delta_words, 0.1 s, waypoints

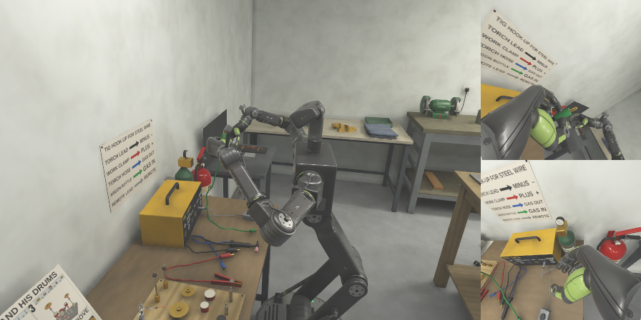R -42 596 1658, -4 68 -74, -92 27 30, 32, tips 15 23 124, 21 70 125, 4 70 126, -13 71 122, -27 72 109. L -67 433 1277, 33 8 94, 94 -1 -33, 2, tips 18 -33 107, 19 -56 109, 7 -45 62, -10 -44 56, -22 -42 51. Base. Camera 947, 0 38 92, 100 -1 0

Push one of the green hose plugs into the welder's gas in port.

R right 0 tipaway 0t500500500r500500499l500500500 L left 2 down 3 near 2 tipaway 1 close 2t500492494i503515490m500500501r500500499l500500500 B500500500
